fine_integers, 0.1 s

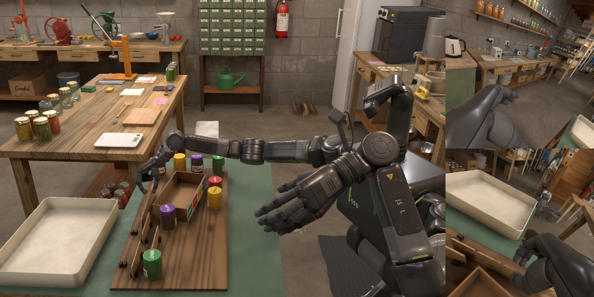R 641 -536 90, 8 24 -97, 94 -34 -1, 18, tips 15 30 125, 24 63 125, 6 63 125, -10 40 66, -21 39 59. L 482 171 446, 57 -57 -59, -73 -68 -5, 96, tips 15 12 123, 21 -106 124, 4 -106 125, -13 -107 122, -28 -104 102. Base. Camera 789 739 871, -30 -85 -43, -94 33 0
64061,-53600,8986,-24351,-17045,-3124,1791,1464,3030,12455,2402,6331,12521,597,6310,12542,-988,3999,6567,-2148,3919,5939,48210,17066,44610,23257,-10433,12134,9600,1503,1197,12309,2111,-10564,12424,400,-10618,12530,-1256,-10691,12154,-2815,-10436,10223,0,0,0

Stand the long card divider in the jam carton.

63883,-53998,7119,-24356,-17047,-3105,1126,1465,3530,12455,2402,5981,12521,597,5910,12542,-990,4002,6569,-2129,3918,5952,48243,17105,44589,23250,-10431,12151,9600,1501,1195,12310,2111,-10562,12425,400,-10616,12531,-1257,-10691,12153,-2816,-10435,10223,-10,-10,1
